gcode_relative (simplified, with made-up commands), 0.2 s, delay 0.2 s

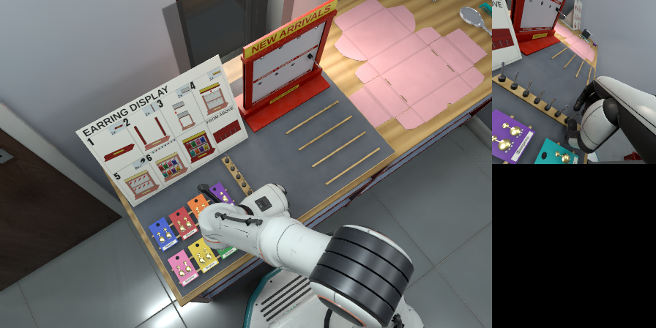R 449 5 40, 0 -6 -100, 0 -100 6, 11, tips 24 44 155, 25 91 156, 9 62 106, -14 57 94, -30 55 84. Base. Camera 259 200 1096, 30 -20 -93, -56 -83 0

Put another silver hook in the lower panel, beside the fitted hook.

G91 G1 X-0.8 Y0.3 Z-4.9 A0.0 B0.0 C0.0 S4.4
M100 (thumb) 0.2 1.9 0.0
M100 (index) 0.8 -1.9 0.1
